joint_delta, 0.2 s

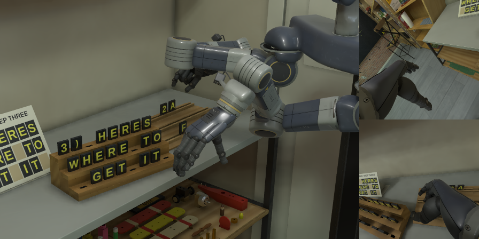R joints 36 95 97 119 -41 -115 -57, 251 -542 223, 72 20 -66, 29 -96 3, 33, tips 15 13 124, 15 80 125, 6 43 74, -10 41 66, -21 39 59. L joints -56 76 53 104 -60 -98 -32, 505 114 261, 0 0 -100, -100 0 0, 96, tips 15 12 123, 21 -106 124, 4 -106 125, -13 -107 122, -28 -104 102. Torso joints 562. Base. Camera 1078 1220 843, -40 -85 -36, -91 42 2

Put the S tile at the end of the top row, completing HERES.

done
